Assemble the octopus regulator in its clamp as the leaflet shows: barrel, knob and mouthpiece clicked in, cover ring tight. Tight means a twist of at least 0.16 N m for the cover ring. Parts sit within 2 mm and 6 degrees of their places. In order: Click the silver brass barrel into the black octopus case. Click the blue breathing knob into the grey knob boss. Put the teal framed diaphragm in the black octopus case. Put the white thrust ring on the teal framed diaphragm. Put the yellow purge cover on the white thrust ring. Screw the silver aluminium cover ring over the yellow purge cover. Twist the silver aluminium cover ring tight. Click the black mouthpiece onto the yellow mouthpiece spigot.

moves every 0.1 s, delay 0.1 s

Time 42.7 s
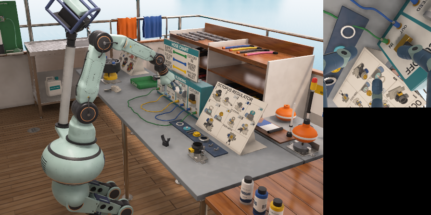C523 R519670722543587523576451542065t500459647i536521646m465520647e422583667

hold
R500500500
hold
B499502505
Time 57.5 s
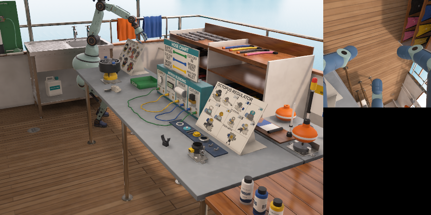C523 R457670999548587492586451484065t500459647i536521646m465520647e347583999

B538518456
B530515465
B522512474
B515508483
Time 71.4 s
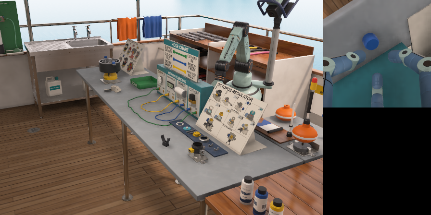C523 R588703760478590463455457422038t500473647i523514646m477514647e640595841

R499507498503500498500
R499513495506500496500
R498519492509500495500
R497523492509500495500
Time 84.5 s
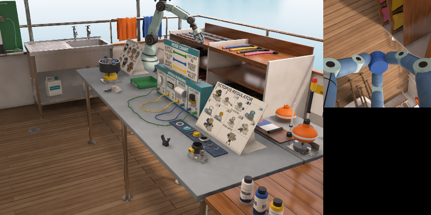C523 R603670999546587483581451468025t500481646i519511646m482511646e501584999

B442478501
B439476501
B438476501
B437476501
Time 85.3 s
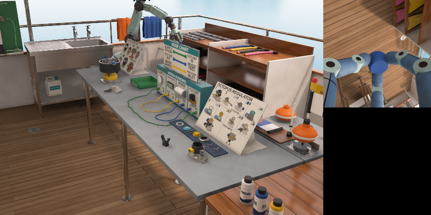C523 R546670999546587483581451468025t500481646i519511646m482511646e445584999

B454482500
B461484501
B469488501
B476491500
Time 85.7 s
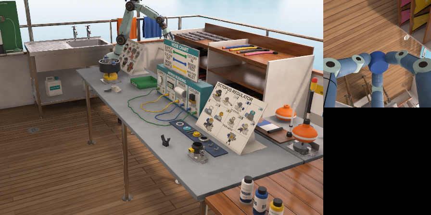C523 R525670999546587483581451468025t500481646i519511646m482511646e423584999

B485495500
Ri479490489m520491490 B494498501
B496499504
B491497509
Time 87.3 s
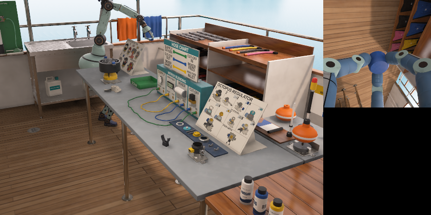C523 R474670999549587500587451499025t500481646i519511646m482511646e362584999

B433477567
B433477567
B434477566
B435478564
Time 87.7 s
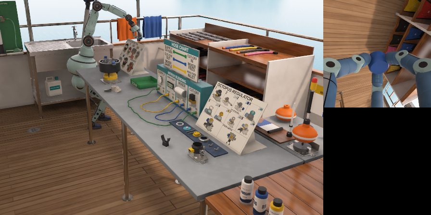C523 R437669999548587512585451519025t500481646i519511646m482511646e333584999

B438479562
B440480559
B444482556
B449484551
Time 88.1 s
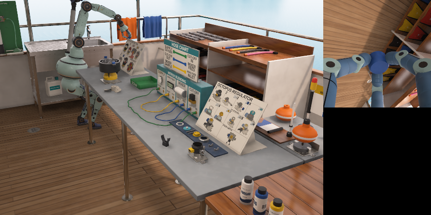C523 R406670999545587520580451534025t500481646i519511646m482511646e307584999

B454485546
B459487540
B465489535
B471491529
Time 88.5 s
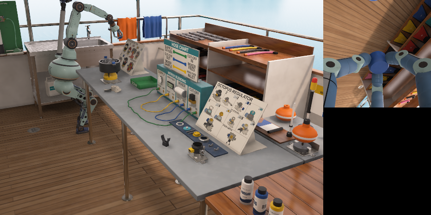C523 R382670999542587526575451545025t500481646i519511646m482511646e289584999

B478494522
B485496515
B492498508
B496500504
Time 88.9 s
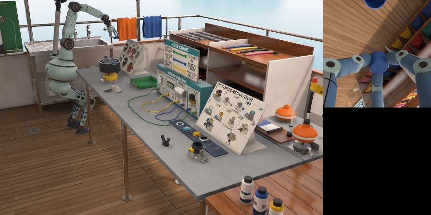C523 R372670999540587529572451549025t500481646i519511646m482511646e281584999

B492501507
B482501515
B472501524
B463500531
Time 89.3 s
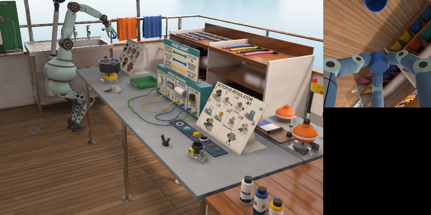C523 R365670999539587530570451552025t500481646i519511646m482511646e277584999

B455500539
B448501545
B443501549
B438500553
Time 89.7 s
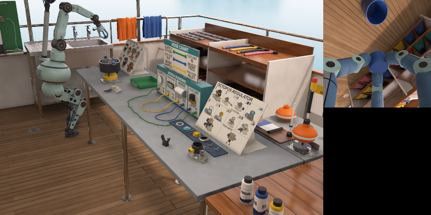C523 R342670999535587534565451559025t500481646i519511646m482511646e261584999

B434500557
B432500559
B432500560
B433500559
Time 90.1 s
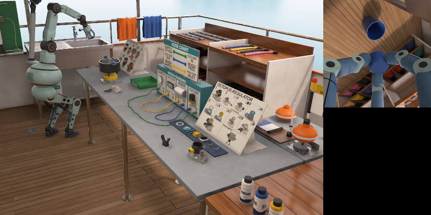C523 R300670999528587540552451570025t500481646i519511646m482511646e238584999

B434500558
B437500555
B441500551
B447500546
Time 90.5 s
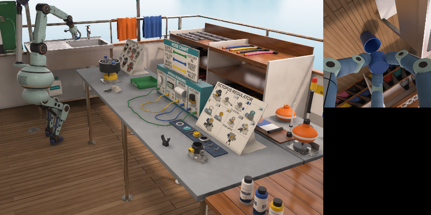C523 R264670999521587544539451578025t500481646i519511646m482511646e218584999

B454501540
B461501534
B470501527
B478501519
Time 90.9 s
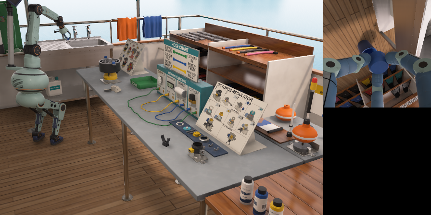C523 R241669999516587546530451582025t500481646i519511646m482511646e206584999

B488501511
Ri479491489m520490489 B495500505
B494500506
B486500514
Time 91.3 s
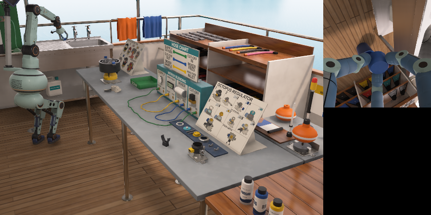C523 R236670999514587547527451583025t500481646i519511646m482511646e202584999

B476500523
B467500531
B460500539
B453499547
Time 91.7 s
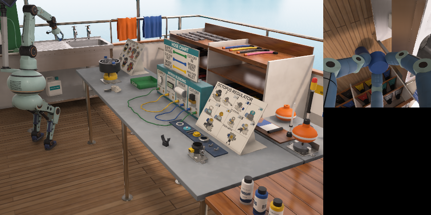C523 R222670999511587548521451585025t500481645i518512646m482510646e198584999

B447499553
B442499557
B437498563
Ri480489489m521491489 B434497566
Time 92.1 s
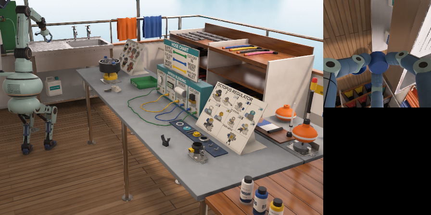C523 R196670999503587549506451587025t500481645i518512646m482510646e190584999

B432497568
B431497569
B431497569
B431498569
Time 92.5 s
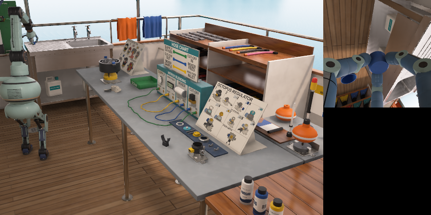C523 R169670999493587548488451586025t500481645i519511646m482510646e186584984

B434498566
B437498563
B441498559
B445498555
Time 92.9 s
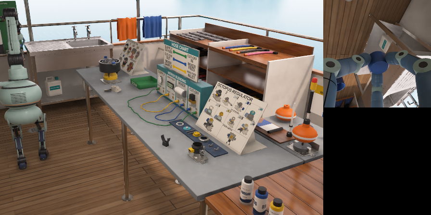C523 R149670999483587546471451582025t500481645i519511646m482510646e187584954

B452499548
B458500542
B466500534
B475500526
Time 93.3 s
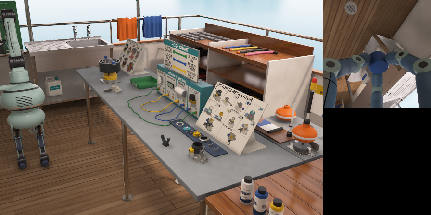C523 R140670999477587543460451577025t500481645i519511646m482510646e191584932

B483500517
B491500508
B496500502
B494500500
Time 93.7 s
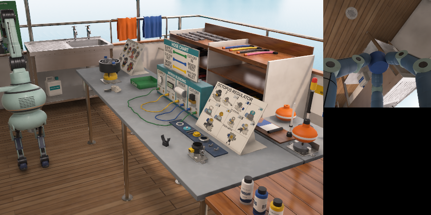C523 R138670999475587542457451576025t500481645i519511646m482510646e194584924

B486500499
B478501499
B470501500
B464501500
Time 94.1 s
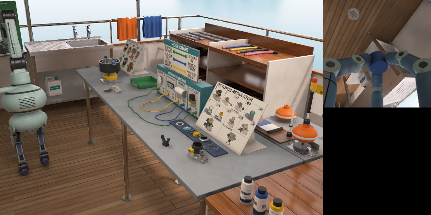C523 R141670999475587542457451576025t500481645i519511646m482510646e197584920

B458500499
B452500499
B448501499
B443501499
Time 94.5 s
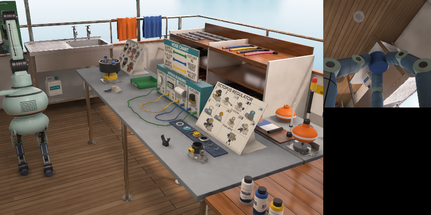C523 R150670998475587542457451576025t500481645i519511646m482510646e205584904

B439501499
B436501499
B433501499
B430501498
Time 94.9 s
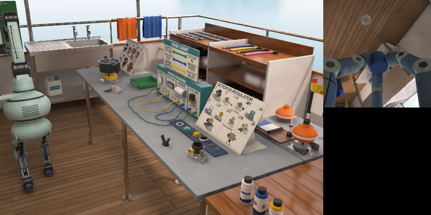C523 R162670977475587542457451576025t500481645i519511646m482510646e218584881

B429502498
B428502499
B428501499
B430501499
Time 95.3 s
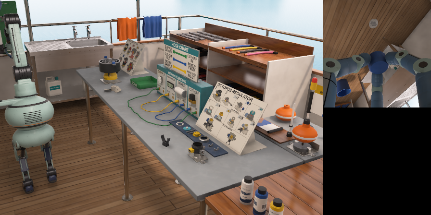C523 R178670946475587542458451576025t500481645i519511646m482510646e232584853

B430501498
B433501498
B436501499
B440501499
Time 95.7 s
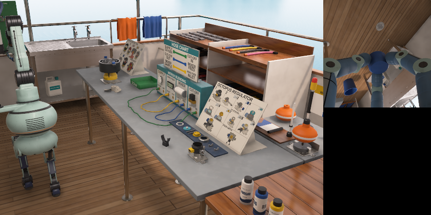C523 R193670920475587542458451576025t500481645i519511646m482510646e247584826

B444501499
B448501499
B453501499
B459501499
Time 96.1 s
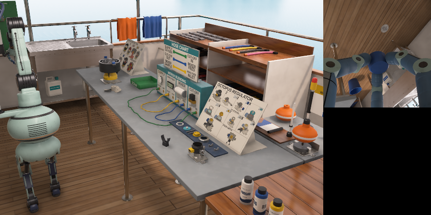C523 R203670901475587542458451576025t500481645i519511646m482510646e258584804

B466500499
B473500500
B479500500
B486501500
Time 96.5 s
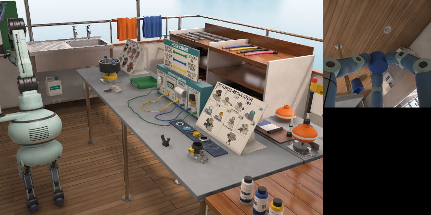C523 R211670887475587543458451577025t500481645i519511646m482510646e265584790

B494500500
hold
hold
hold
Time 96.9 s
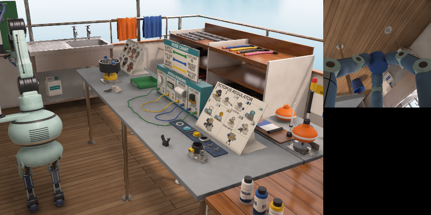C523 R212670885476587542458451577025t500481645i519511646m482510646e267584787

hold
hold
hold
B499500499
B495497494
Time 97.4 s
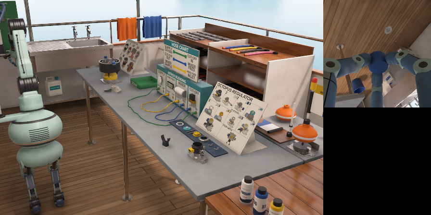C523 R212670884476587542458451577025t500481645i519511646m482510646e267584787

B488493487
B480489478
B472485470
B464482462
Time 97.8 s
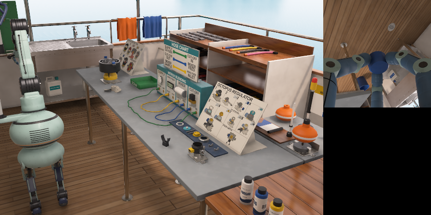C523 R224670884478587543462451579025t500481645i519511646m482510646e272584785

B458479456
B452476449
B448474444
B443472439
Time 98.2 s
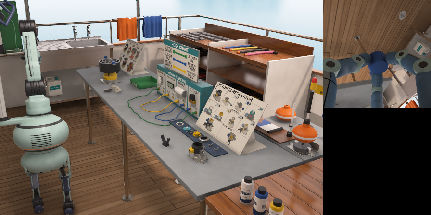C523 R258670877484587546474451583025t500481645i519511646m482510646e290584773

B441472437
B438471435
B437470434
B438470434
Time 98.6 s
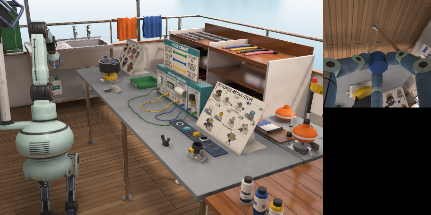C523 R302670860493587548490451587025t500481645i519511646m482510646e313584753

Rm521492489 B438470434
B441472437
B444473440
B448474444
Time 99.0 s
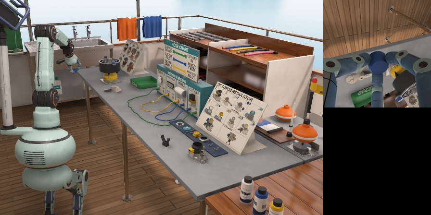C523 R342670835503587549507451587025t500481645i519511646m482511646e332584727

B454477450
B460480457
B466482463
B473486471
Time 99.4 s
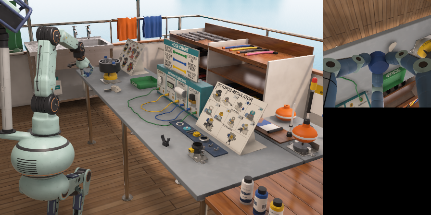C523 R368670812510587548520451585025t500481645i519511646m482511646e344584705

B481490479
B488494487
B496497494
B501497494
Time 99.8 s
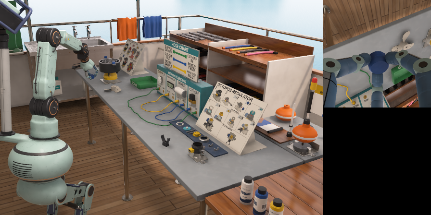C523 R378670802513587547525451584025t500481645i519511646m482511646e347584695

B504495487
B506491478
B508488468
B510484460
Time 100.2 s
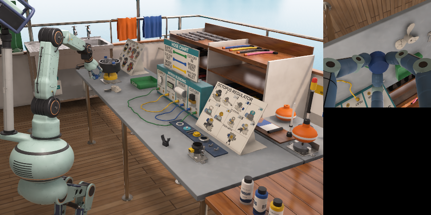C523 R387670801515587547529451582025t500481645i519511646m482511646e351584695

B511481452
B513479445
B515477439
B516474433
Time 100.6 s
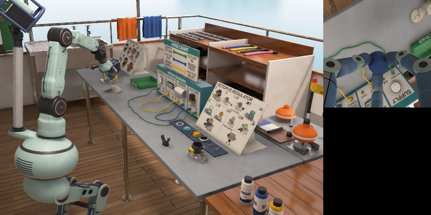C523 R411670796521587544539451578025t500481645i519511646m482511646e362584696

B517472429
B518470424
B518469422
B519469419
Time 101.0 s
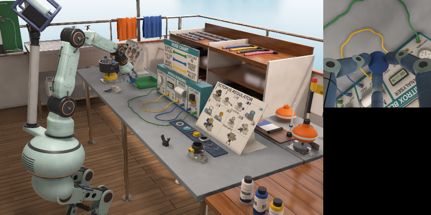C523 R454670779531587538557451566025t500481645i519511646m482511646e380584694

B519469419
B519469420
B518469421
B518470423
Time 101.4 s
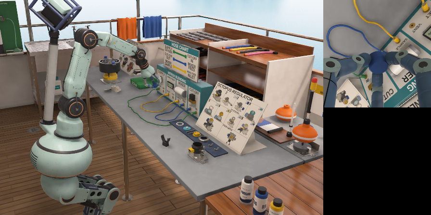C523 R492670752539587529571451550025t500481645i519511646m482511646e399584688

B518471426
Ri479490489m520490489 B517473430
B515475435
B514477442
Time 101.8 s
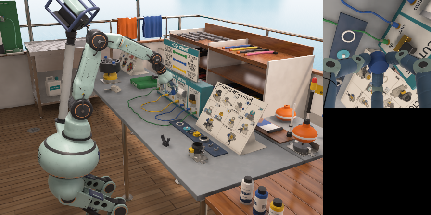C523 R519670720545587520581451533025t500481645i519511646m482511646e415584677

B513480448
B511483456
B509487464
B507490473
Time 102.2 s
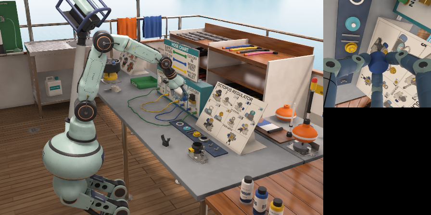C523 R533670695547587513585451521025t500481645i519511646m482510646e424584668

B504493482
B502496491
hold
hold
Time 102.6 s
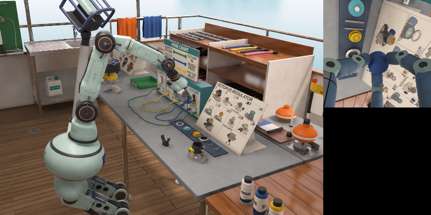C523 R537670687548587511586451517025t500481645i519511646m482510646e428584664

hold
hold
hold
R500500498498499500500
R500501495495497500500
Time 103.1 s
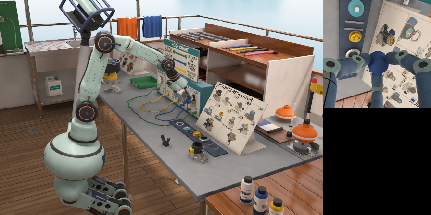C523 R537670687548587511586451517025t500481645i519511646m482510646e428584664

R499502490491494500500
R499503486487492501500
R499505482483490501500
R499507479479488501500
